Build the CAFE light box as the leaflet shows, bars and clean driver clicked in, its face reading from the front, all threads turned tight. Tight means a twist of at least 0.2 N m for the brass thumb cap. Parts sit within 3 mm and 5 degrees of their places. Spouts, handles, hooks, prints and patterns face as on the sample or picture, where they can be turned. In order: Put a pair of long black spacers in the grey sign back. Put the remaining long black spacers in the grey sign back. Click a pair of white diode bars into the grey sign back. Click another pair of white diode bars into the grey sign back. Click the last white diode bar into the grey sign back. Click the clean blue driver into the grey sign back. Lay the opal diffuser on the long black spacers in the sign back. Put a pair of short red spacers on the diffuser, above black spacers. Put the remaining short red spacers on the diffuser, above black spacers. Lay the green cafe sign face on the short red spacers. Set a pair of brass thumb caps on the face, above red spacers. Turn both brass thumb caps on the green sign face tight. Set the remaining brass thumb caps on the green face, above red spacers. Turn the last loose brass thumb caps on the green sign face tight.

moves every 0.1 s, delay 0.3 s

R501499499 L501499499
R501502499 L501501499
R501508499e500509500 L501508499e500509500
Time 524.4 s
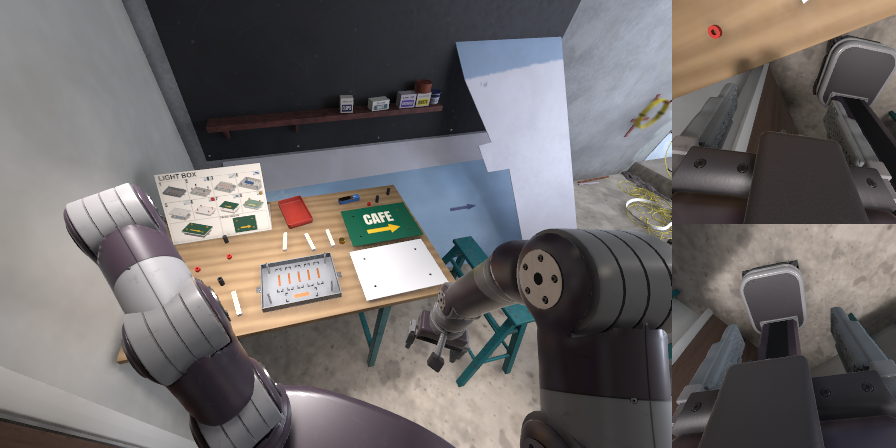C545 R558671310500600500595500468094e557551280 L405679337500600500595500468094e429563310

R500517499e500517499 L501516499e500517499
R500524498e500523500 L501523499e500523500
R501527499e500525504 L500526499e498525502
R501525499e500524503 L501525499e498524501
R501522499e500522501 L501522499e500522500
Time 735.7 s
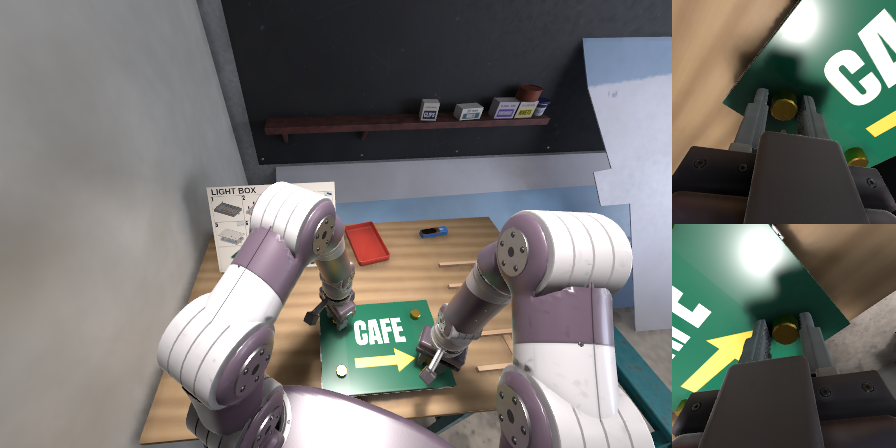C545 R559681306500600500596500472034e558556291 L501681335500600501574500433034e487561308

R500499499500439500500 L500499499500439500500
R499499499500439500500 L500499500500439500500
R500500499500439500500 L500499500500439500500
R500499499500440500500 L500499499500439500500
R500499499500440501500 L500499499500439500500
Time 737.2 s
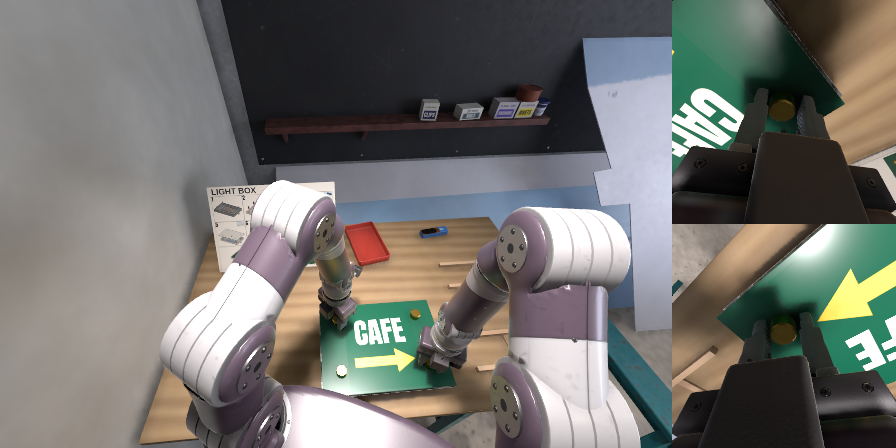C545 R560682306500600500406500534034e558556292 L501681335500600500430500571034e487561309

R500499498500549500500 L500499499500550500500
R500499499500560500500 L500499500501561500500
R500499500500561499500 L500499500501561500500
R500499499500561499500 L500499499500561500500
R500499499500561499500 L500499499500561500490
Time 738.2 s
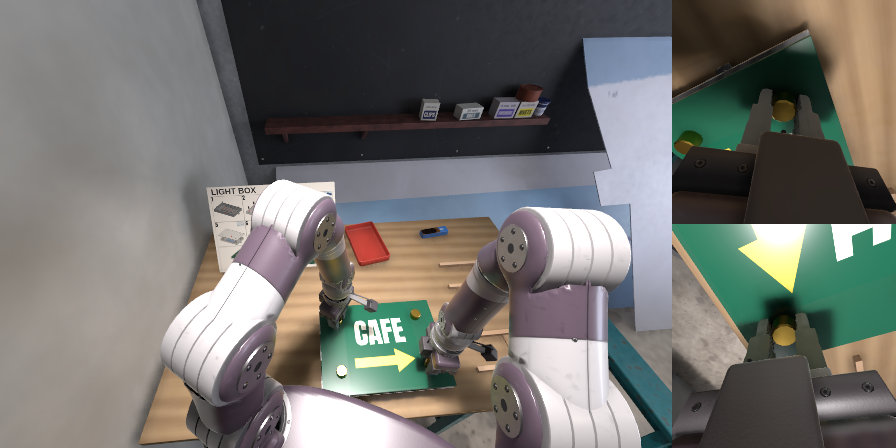C545 R560682305500600500532500595026e558556292 L501681335500600501570499571026e487560309

R500499498500561500500 L500499498500561500500
R499499498500561499500 L499499498500561500500
R499499498500561499500 L499499498500561500500
R499499498500561499500 L499499498500561500500
R499499498500560499500 L499499498500560500500
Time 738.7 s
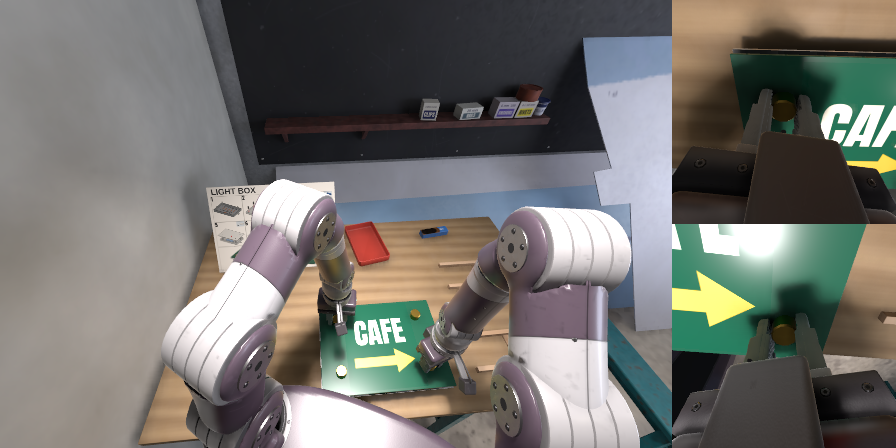C545 R560682305500600500599500514026e558556292 L501681335501600501595500469026e487560309

R499499498500560499500 L499499498501561500500
R499499498499561499500 L498499499501561500500
R499499498499561499500 L498499499500561500500
R498498498499561500500 L498499499501561501500
R498498498499561500500 L498499499501561500500
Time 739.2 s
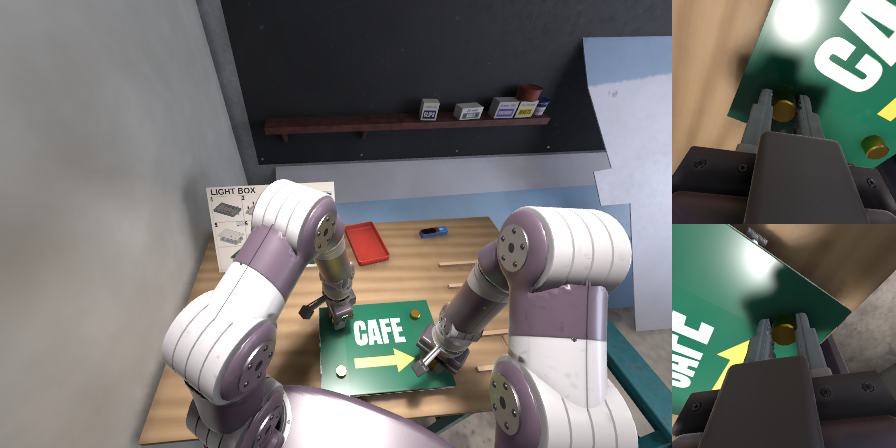C545 R560682305500600501557501418026e558556292 L501681334501600500516500401026e487560309

R498498499499561500500 L498499499500561500500
R498498499499561500500 L498499500500561500500
R498498499499561500500 L499498500501561500500
R498498499499561500500 L499498500501561500500
R498498499499556500500 L499498500501557500500
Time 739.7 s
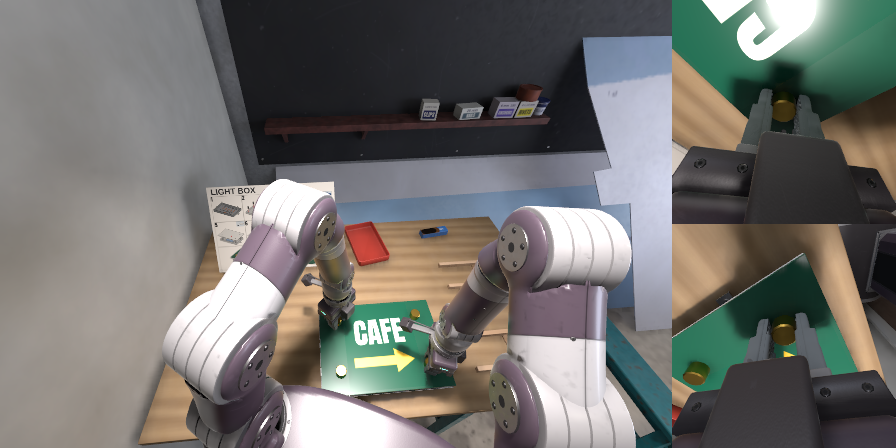C545 R560682305500600501452501412026e558556292 L501681334500600500419501441026e487560309

R499498499499536500500 L499498500501536500500
R499498499498514500500 L499498500500514500500
hold
hold
hold
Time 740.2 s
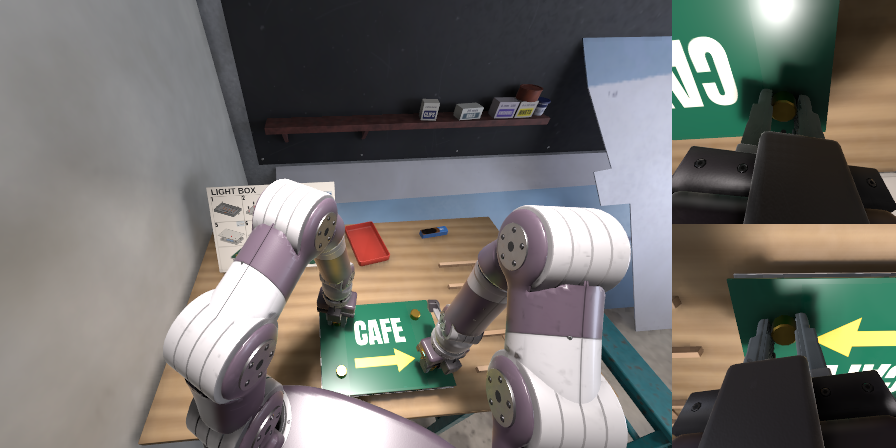C545 R560682305500600501402500480026e558556293 L501681334500600500403500524026e487560309

R498498500500476500510 L499498500501476500510
R498498499500453500508 L499498500501453500508
R499498500500443500500 L499499499500443500500
R500500499500443500500 L499500499500442500500
R500500499500442501500 L500499500500442500500
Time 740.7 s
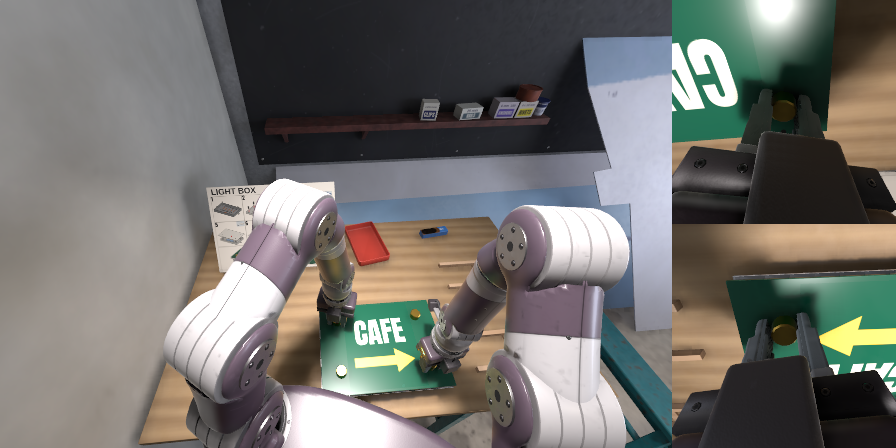C545 R559682305500600500408500460036e558555292 L501681334500600501400500504035e487560309

R500500499499442501500 L500499499500442500500
R500500499499443501500 L500499499500443500500
R499500499500443501500 L500499499500443500500
R499499499500442501500 L500499499500443500500
R500499499500442500500 L500500499500442500500
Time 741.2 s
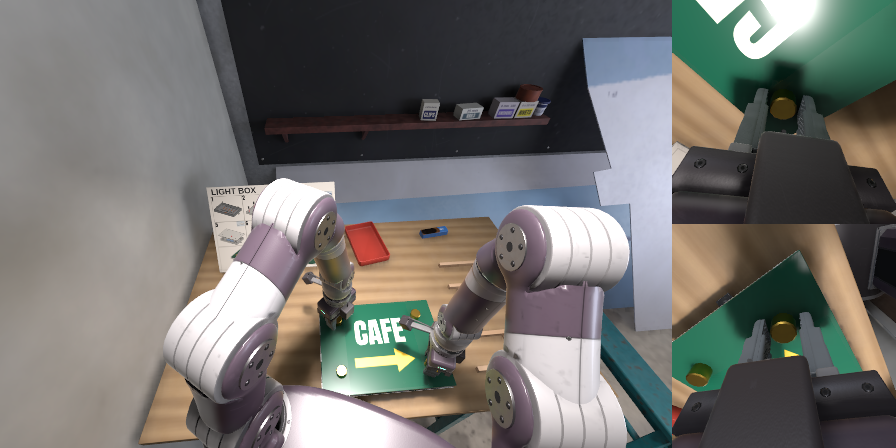C545 R560682305500600500488500401034e558556293 L501681335500600501447501415034e487560309

R500499499500442500500 L499500499500442500500
R500499499500442501500 L499499499500443500500
R500499499500443501500 L500499499500443499500
R500499499500443501500 L500499499500442499500
R500499499500442500500 L500499499500442500500
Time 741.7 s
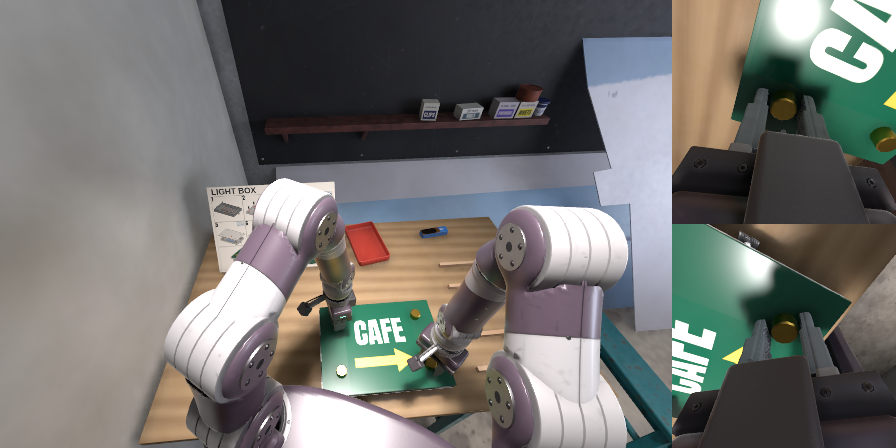C545 R559681305501600500580500440034e558556293 L501681335500600501546501411034e487560309

R500499499500442500500 L500499499500443500500
R499499500500443501500 L500499499500443500500
R499499500500443501500 L500499499500442500500
R500499499500443501500 L500500499500442500500
R500500499500442501500 L500500499500443500500
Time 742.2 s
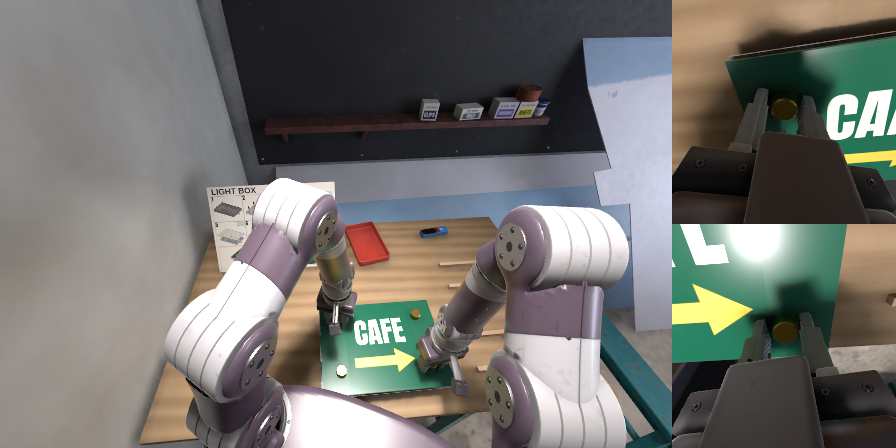C545 R560681305501600500592499539034e558556293 L501681335500600501600500495034e487560309

R500499499500442500500 L499499499500443499500
R500499499500446500500 L499499499500446499500
R500499499500466501500 L500499499500466500500
R500499500500487501500 L500499499500487500500
hold
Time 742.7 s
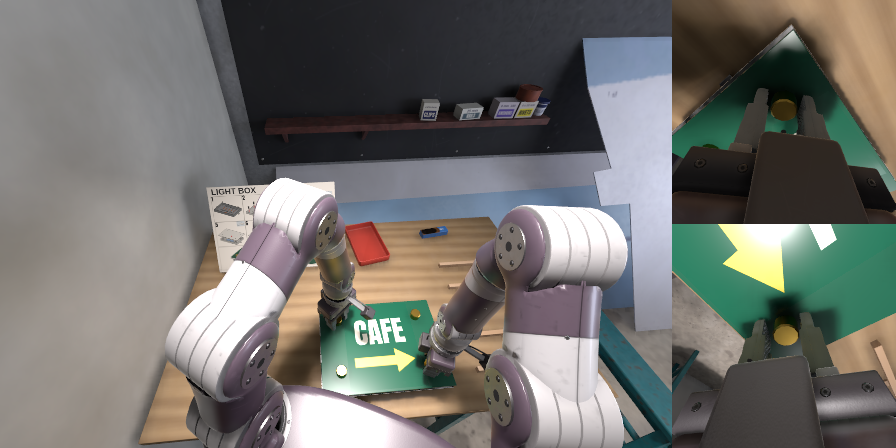C545 R559681305501600500513500599034e558556293 L501681335501600500555499584034e487560310

hold
hold
R500499499500525500481 L500499500501524500481
R500499499500549500500 L500499500501547500500
R500500499500559500500 L500499499500557500500
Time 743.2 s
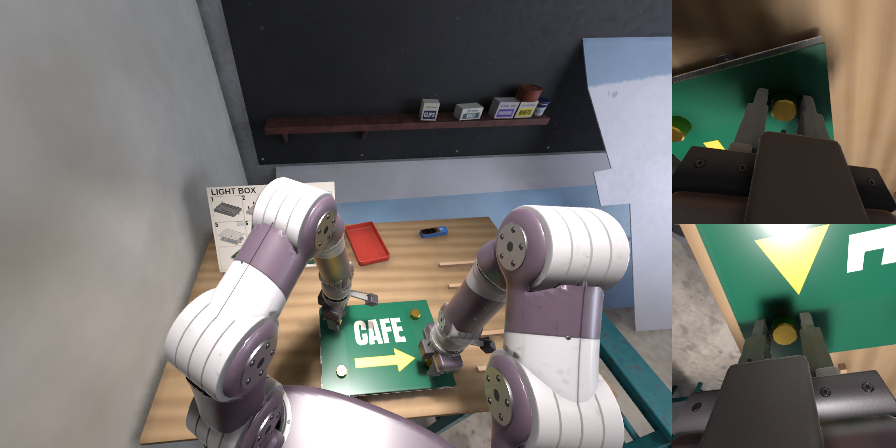C545 R560681305500600500492500600034e558556293 L501681334501600500536500593034e487560310

R500500498500560499500 L500499498500558501500
R500500498500560499500 L500499498500559501500
R500500498499561499500 L500499498500559501500
R500500498499560499500 L499499498500558500500
R499499498500560499500 L499499498500558501500
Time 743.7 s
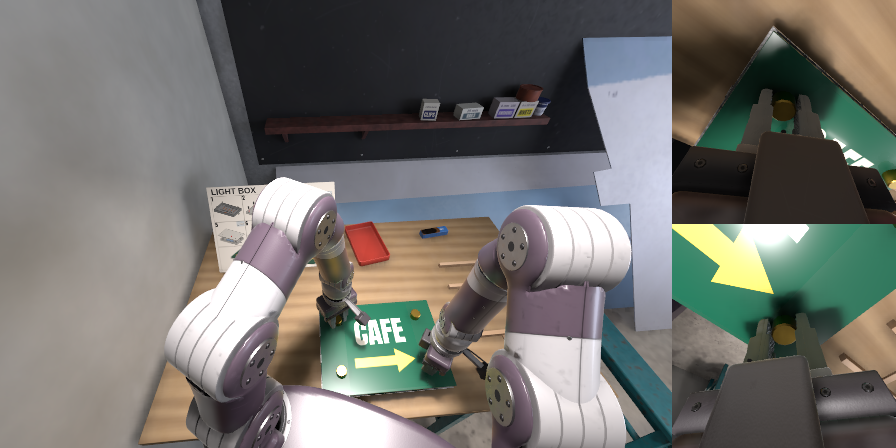C545 R560681305500600501572500569026e559555292 L501681335500600501594499534026e488560309

R499499498500560499500 L499499498500558501500
R499499498500560500500 L499499498500558501500
R499499498500560500500 L498499498500559501500
R498499498499559500500 L498499498500557501500
R498499498499553500500 L498499498500551501500
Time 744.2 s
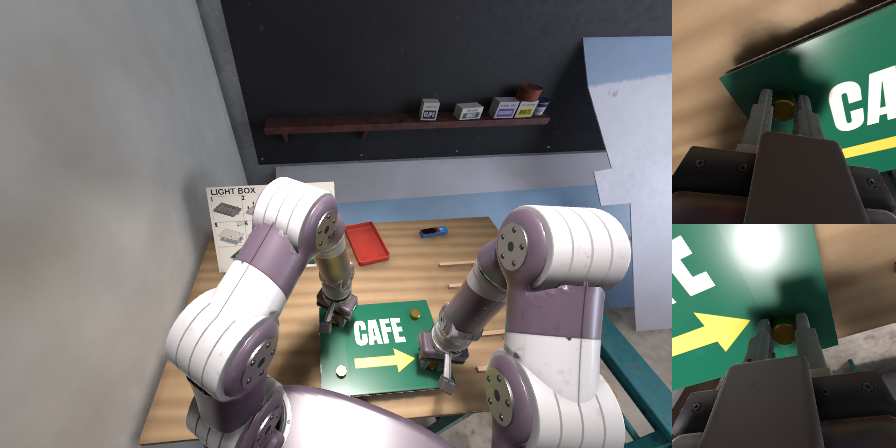C545 R560681305500600501595500468026e558555292 L501681335501600501576500435026e487560309

R498499498499545499500 L498499499500543500500
R499499499500536499500 L499499499500535500500
R500499499500527499500 L499499499500526500500
R500499499500516500500 L499499499500516500500
hold
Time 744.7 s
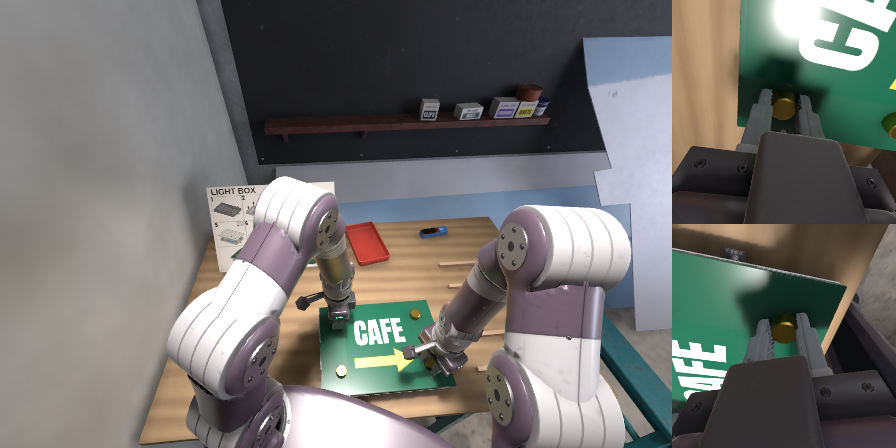C545 R560682305500600500537500407027e559556293 L501681334500600500503500400026e488560310

L500499499
hold
hold
L500499499501510500500
L501499499501518500500
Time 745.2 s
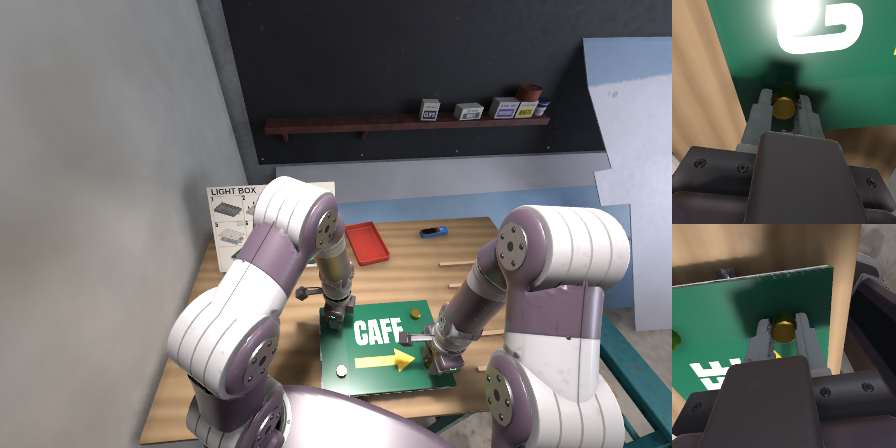C545 R560681305500600500513500401026e558556293 L501681335500600500479500402026e488560310

L501499498500515500500
hold
hold
hold
L500499499500510500500
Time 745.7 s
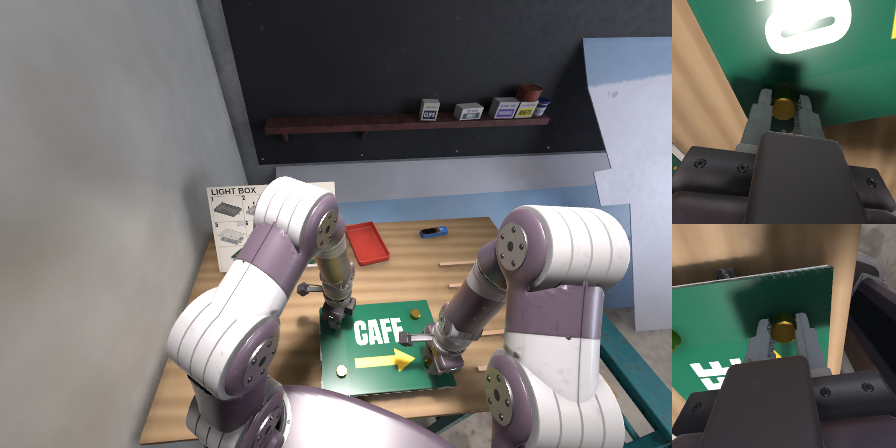C545 R560681305500600500513500401026e559556293 L502681334500600501463501407027e488560310

L500499499500518500500
L500499499500515500500
hold
hold
hold
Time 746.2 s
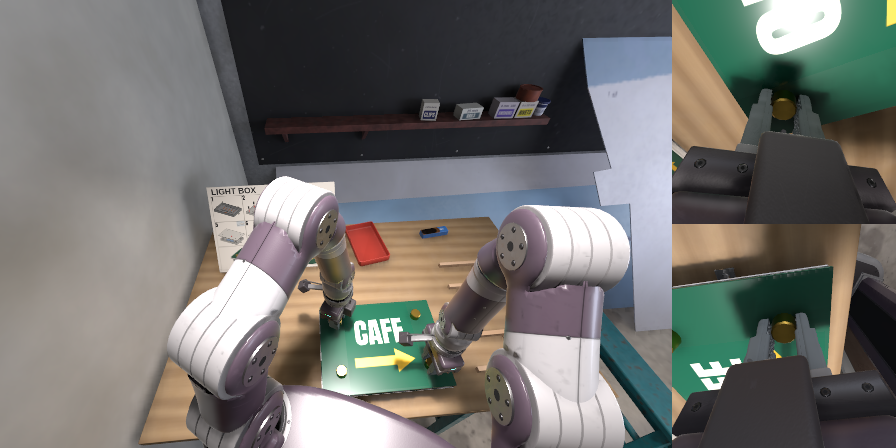C545 R560681305500600500513500401026e559556293 L502681335500600501449501414026e488560310

L500499499500514500500
L500499499500525500500
L500499499500520500500
hold
hold
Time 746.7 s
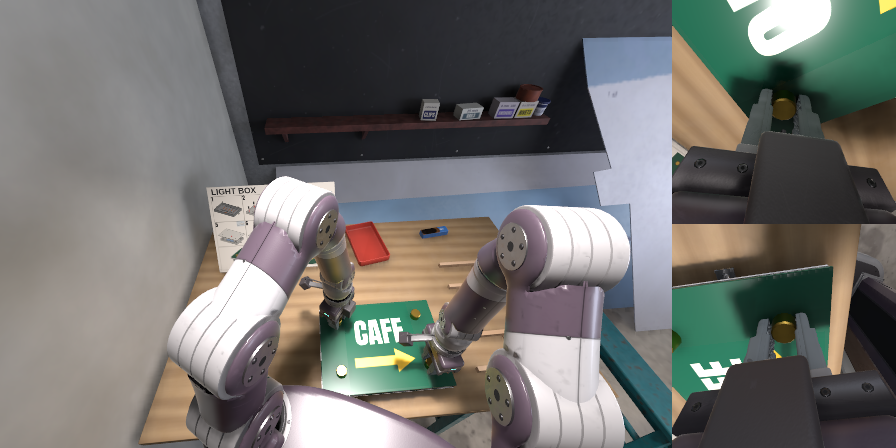C545 R560681305500600500513500401026e559556293 L502681335500600500437501422027e488560310

hold
R500499499500500500510 L500499498500501500510
R500499499500500500509
hold
hold
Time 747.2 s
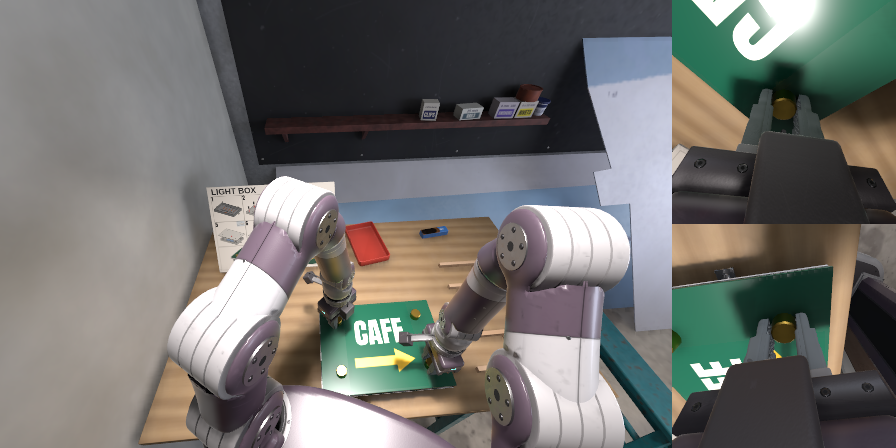C545 R560681305500600500513500401031e559556293 L502681335500600500429500430026e488560310

R500495499 L499495500
R501486498 L498486500
R507477495 L492476503
R517470490 L483470507
R525468487 L475468511
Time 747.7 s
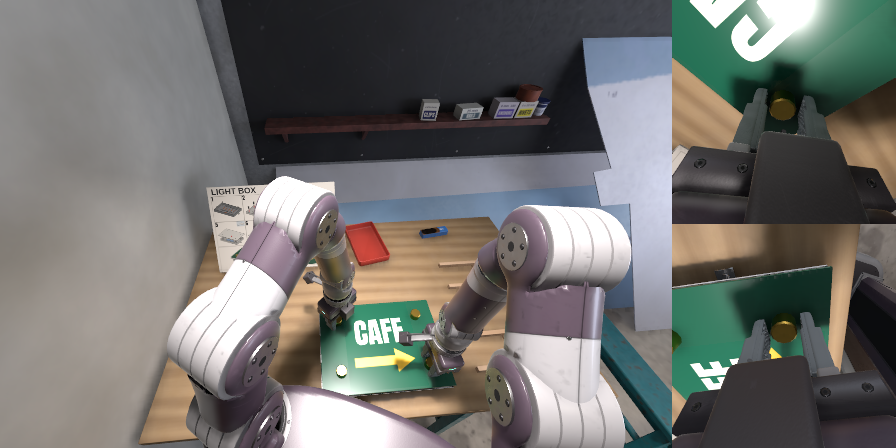C545 R560680305500600500513500401035e558553290 L501680334500600500428500430036e487558308

R530470484 L471470514
R528475485 L472475514
R521482489 L478482510
R513490493 L486489506
R506496496
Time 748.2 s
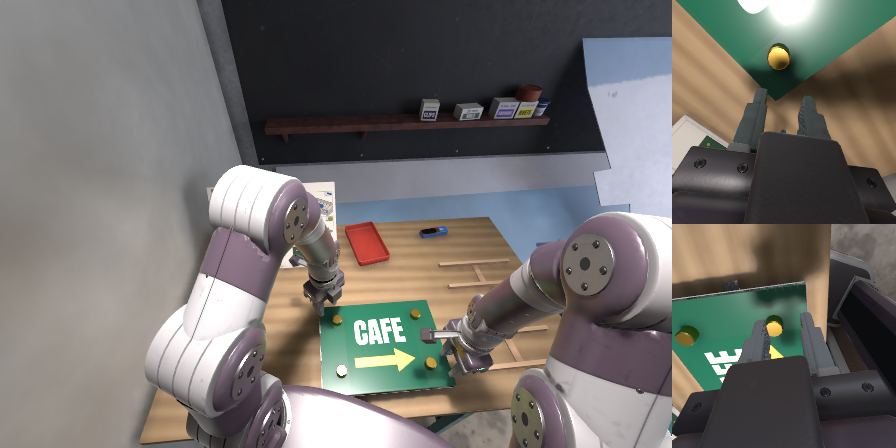C545 R571665300499600501513501401035e564543273 L490665340501600500428501430036e476550303

L498499501
R500499499
hold
L500499499
hold
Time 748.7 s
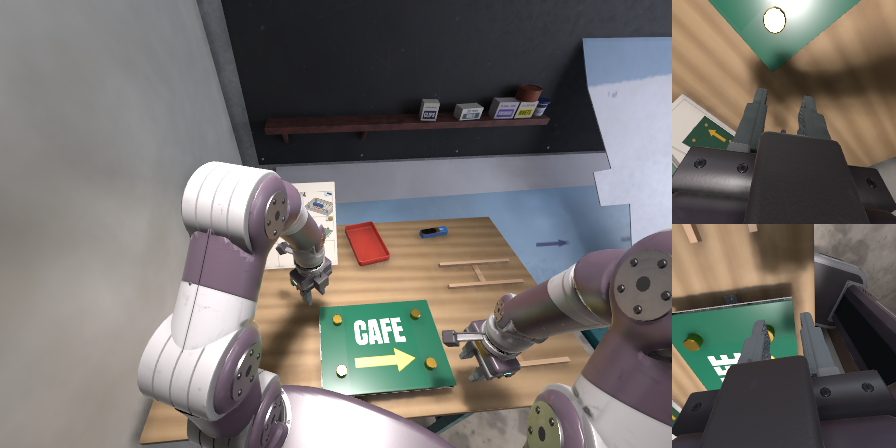C545 R575662297500600500513500401035e565542269 L485661342500600500428500430036e474549302

hold
hold
hold
hold
hold
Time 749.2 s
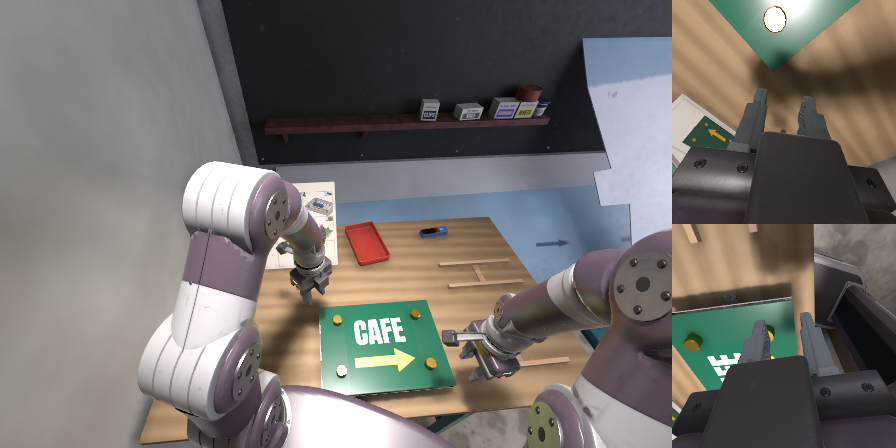C545 R575662297500600500513500401035e565542269 L486661342500600500428500430036e474549302

hold
hold
hold
hold
hold
